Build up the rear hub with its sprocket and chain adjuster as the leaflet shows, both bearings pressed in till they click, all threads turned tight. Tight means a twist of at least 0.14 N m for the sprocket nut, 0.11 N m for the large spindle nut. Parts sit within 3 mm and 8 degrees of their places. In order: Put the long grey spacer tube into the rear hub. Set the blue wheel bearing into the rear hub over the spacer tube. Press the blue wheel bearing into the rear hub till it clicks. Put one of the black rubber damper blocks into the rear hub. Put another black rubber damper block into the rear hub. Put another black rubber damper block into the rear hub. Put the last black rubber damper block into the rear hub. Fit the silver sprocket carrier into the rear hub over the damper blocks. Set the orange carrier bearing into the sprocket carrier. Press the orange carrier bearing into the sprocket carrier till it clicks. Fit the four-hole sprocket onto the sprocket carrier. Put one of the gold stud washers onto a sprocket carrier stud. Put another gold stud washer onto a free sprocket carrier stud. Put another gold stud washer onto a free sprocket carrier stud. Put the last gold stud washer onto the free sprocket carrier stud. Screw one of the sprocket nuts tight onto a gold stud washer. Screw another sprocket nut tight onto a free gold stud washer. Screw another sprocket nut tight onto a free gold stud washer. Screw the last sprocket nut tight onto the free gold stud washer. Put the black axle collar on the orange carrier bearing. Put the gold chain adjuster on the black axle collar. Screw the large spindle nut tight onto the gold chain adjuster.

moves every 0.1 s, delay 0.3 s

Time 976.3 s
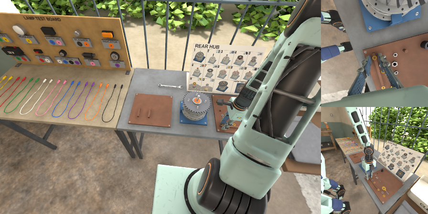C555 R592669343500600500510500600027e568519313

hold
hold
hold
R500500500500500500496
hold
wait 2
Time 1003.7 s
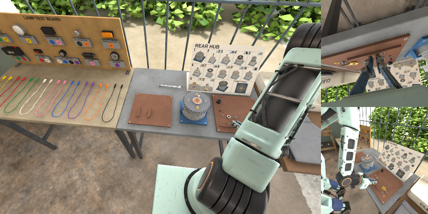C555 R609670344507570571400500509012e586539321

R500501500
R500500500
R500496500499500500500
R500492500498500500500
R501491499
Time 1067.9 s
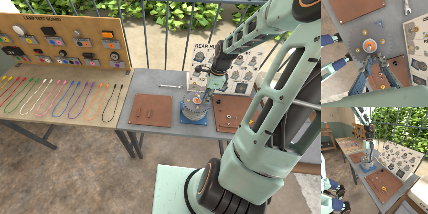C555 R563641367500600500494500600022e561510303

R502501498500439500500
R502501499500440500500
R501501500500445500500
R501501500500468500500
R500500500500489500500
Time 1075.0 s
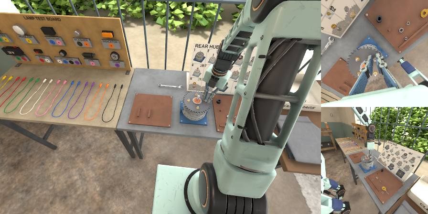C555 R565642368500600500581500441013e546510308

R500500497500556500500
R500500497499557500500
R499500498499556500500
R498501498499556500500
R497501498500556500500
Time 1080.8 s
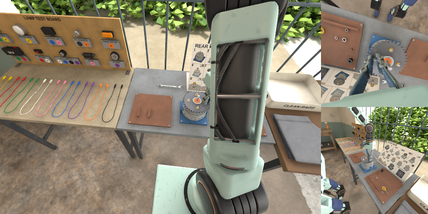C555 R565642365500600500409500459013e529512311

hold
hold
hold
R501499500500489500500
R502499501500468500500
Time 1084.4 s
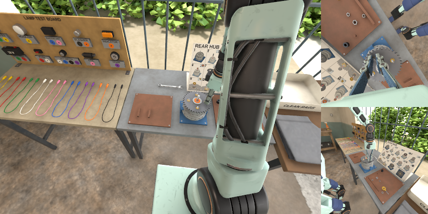C555 R565642365500600500433500425013e533511310

hold
hold
R500501501500499500510
R500501501500500500505
hold
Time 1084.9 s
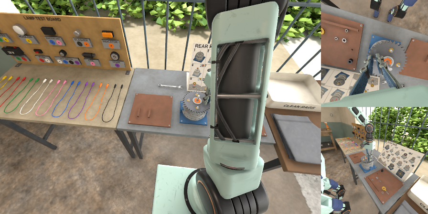C555 R565642365500600500409500459013e529512311

hold
R500500500500497500500
R501500500500478500500
R502499501501457500500
R502499502501446500500
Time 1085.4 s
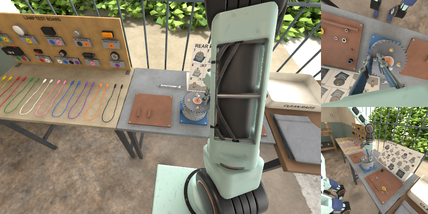C555 R565642365500600500409500458018e529512311

R502500502501444500500
R501500502500444500500
R501500502500444500500
R500499503501444500500
R500499503501444500500
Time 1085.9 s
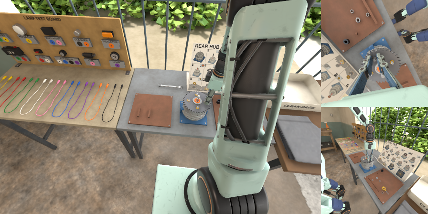C555 R566642366500600500469500405018e536511310

R499500502500444500500
R498500502500446500500
R499500501500466500500
R500500501501487500500
hold
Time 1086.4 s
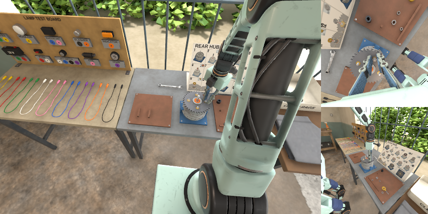C555 R565642367500600500574500433018e545510308

hold
R500500499500500500491
hold
hold
hold
hold
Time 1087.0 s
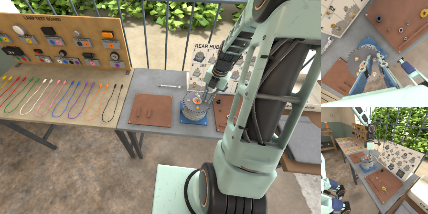C555 R565642368500600501581500442015e546510308

R501500499499501500495
R501500499499503500500
R502500499500517500500
R502500498500534500500
R502500497499544500500
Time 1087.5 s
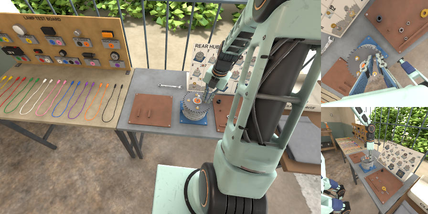C555 R565642368500600500581500442012e546510308

R502500497499545500500
R502500498499535500500
R501500498499523500500
R501500498500517500500
R501500498500516500500
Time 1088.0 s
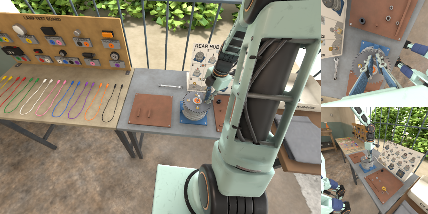C555 R566642367500600500529500404012e541510309

R501500499499516500500
R501500499499516500500
R501500499500516499500
R501500499500516499500
R501500499500516500500
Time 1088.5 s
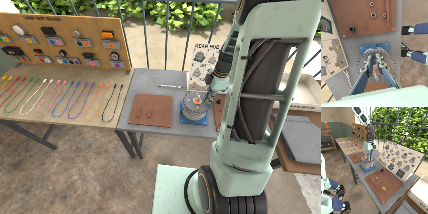C555 R566642366499600500497500400012e539510309

R501500499500516500500
R500500499500512500500
R500500499499508500500
R501500499499507500500
R501500499500507500500
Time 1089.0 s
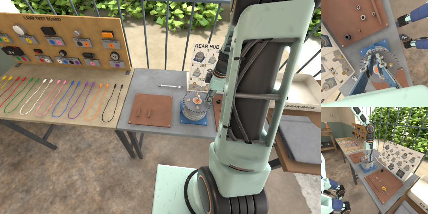C555 R566642366500600501470500405013e537510309

R500500500500498500500
hold
hold
hold
hold
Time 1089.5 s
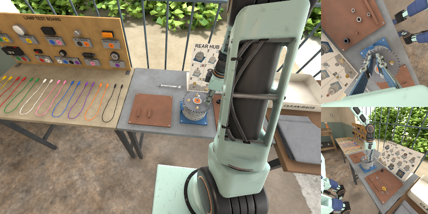C555 R566642366500600500466500406013e536511310

R500500500500500500510
R500500500500500500505
hold
hold
hold
hold
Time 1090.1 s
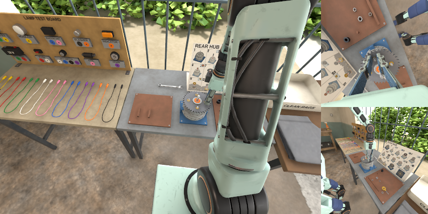C555 R566642366500600500466500406019e536511310

R501489499500498500500
R505479497500493500506
R519480490500480500500
R534488482500467500500
R541500478500458500500
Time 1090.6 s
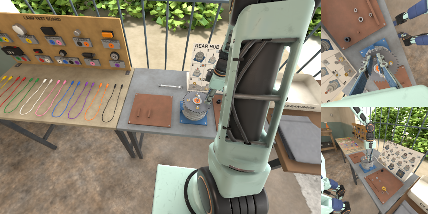C555 R566639365500600500469500405018e537510308

R541509478501454500500
R538518479500451500500
R536523481500451499500
R533529483500450499500
R529533484500451500500
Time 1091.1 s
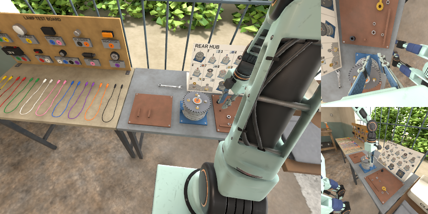C555 R585638356500600500536501407024e547506302

R523537487500456500500
R516538491501462499500
R508531496501473499500
R503522498500484500500
R501511500500493500500
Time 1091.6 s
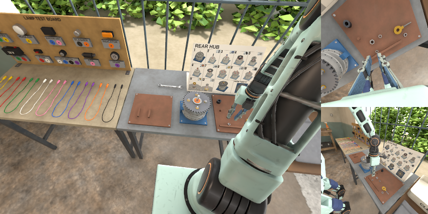C555 R600657347500600500596500473024e569515307

hold
R500500500
R500500500500500500500
hold
hold
hold
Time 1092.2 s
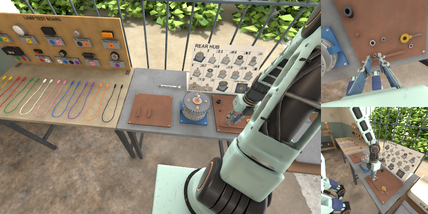C555 R601663346500600500599500488024e573518309

R500500500500493500500
R500500500500484500500
R500501499500474500500
R501501499500467499500
R500501500500462500500
R500501500500460500500
R501501500500459500500
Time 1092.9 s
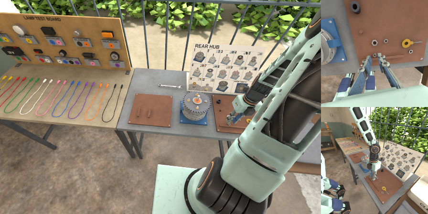C555 R601664346500600500599500517024e576518307

R500501500500459500500
R500501500501460500500
R500501500501460500500
R501501499500459500500
R500502499500459500500
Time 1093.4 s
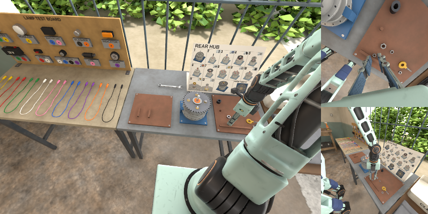C555 R601664346500600499566500575024e581519304

R500502500500459500500
R500501500500459500500
R501501500500459500500
R501502500500459500500
R500502500500459500500
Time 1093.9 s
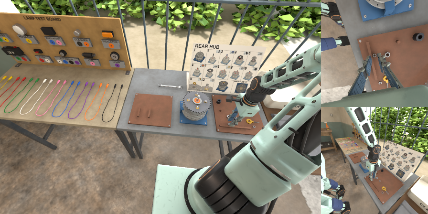C555 R601665346500600500488500599024e589521298

R500502500500459500500
R500503499500459500500
R500503499500460500500
R500503500500464500500
R500504500500471500500
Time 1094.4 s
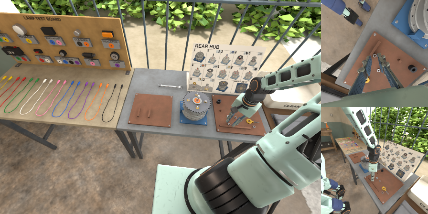C555 R601666346500600500422500563024e597525294

R501507500500481500500
R500510500500490500487
R500507500
R500505500500499500500
R503505499
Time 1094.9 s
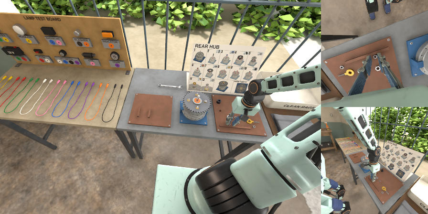C555 R601669346500600500401500514024e601529292

hold
hold
R502500501500501499513
R501497502
R500496504
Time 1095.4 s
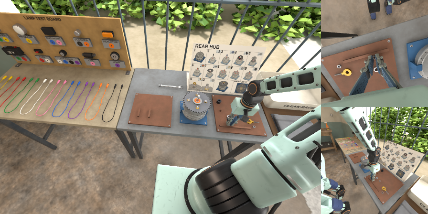C555 R601669346499600500401500512011e602529292

R500497504
hold
R500501501
R500504500
R500507500
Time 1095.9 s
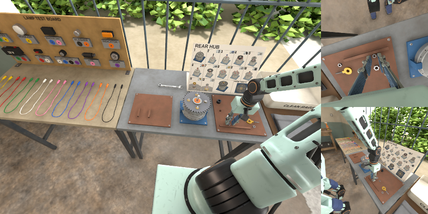C555 R601668348500600500401500513024e601529292

R500506500
hold
hold
R500500499500500500487
hold
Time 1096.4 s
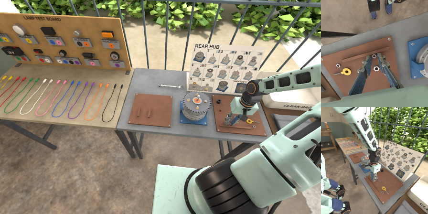C555 R601670348500600500401500513024e601530294

R500500500
hold
hold
R500500500500500500497
hold
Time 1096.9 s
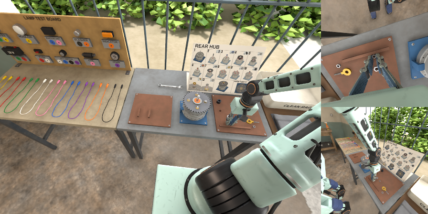C555 R601670347500600500401500513013e601530294

hold
R498489501
R495476503e499490485
R488464507e496486482
R481456513
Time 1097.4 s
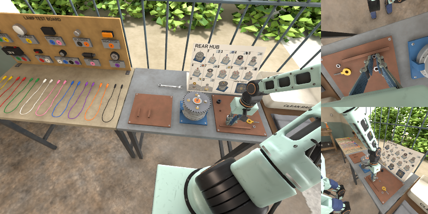C555 R601668348500600500401500513013e601529293

R473453518
R467452522500499501500
R464454524
R461457526
R458460528499499500500
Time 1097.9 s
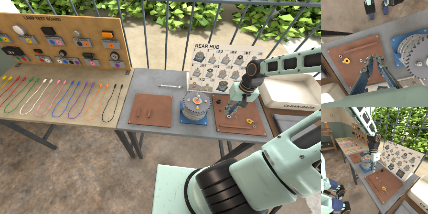C555 R589645355500600500401500512013e593519287

R456464529
R454473531500499501500
R453485531
R461507526
R473526519
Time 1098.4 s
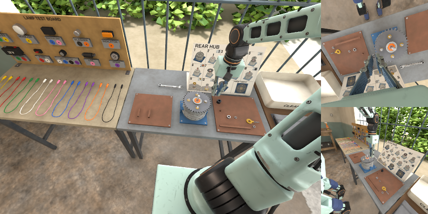C555 R569626369501600500401501511013e583514291

R487531511
R495524504501499500500
R499512500
hold
hold
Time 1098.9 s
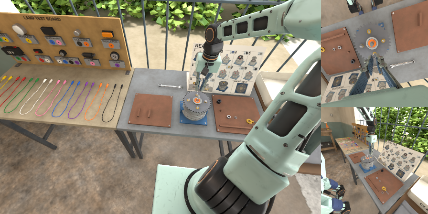C555 R554634379500600500401500510013e579521307

hold
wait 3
R500502500
R500504501
R500505502
R500505503
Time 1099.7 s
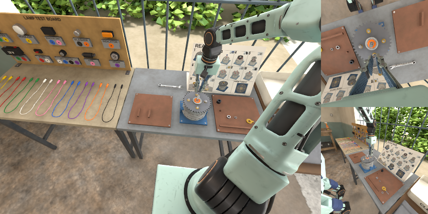C555 R554635379500600500400500510013e579521307

R500505503
R500505502
R501506500
R501506500
R500506500
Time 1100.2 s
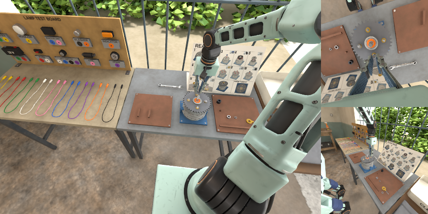C555 R554638380500600500400500510013e580522309

R500505500
R500505500
hold
R500500500
hold
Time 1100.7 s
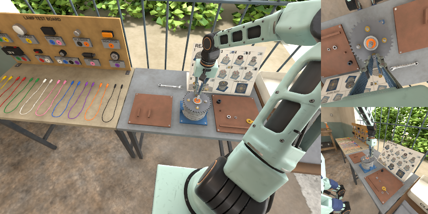C555 R554641380500600500400500510013e580524310

hold
hold
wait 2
R501500500500525500500
R501500499500550500500
R501500499500560500500
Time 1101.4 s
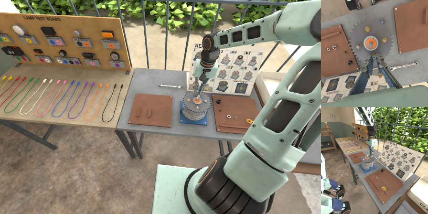C555 R554641380500600500400500510013e580523310

R501500498500560500500
R501500498500560500500
R500500498500560500500
R500500498500560500500
R499500498500560500500
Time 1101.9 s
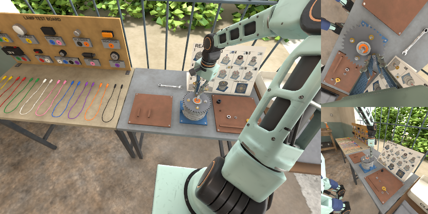C555 R555641380500600500448500585013e570518310

R499500498499560500500
R498500498499560500500
R498500498500560500500
R498501499500560500500
R497501499499560500500
